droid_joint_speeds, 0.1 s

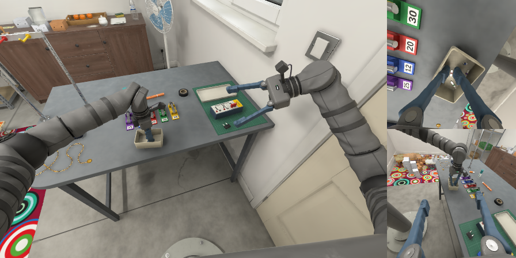R joints 31 48 -13 107 -100 94 -93, 507 -188 258, 14 88 -46, 96 -1 28, 124. L joints 67 29 -78 81 -144 106 -52, 586 152 17, 0 0 -100, -93 -36 0, 10. Camera 97 -8 624, 65 -7 -75, -10 -100 0

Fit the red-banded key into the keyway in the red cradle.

[0.00, 0.00, 0.00, 0.00, 0.00, 0.00, 0.00, 0.00, 0.00, 0.00, 0.00, 0.00, 0.00, 0.00, 0.00, 0.96]
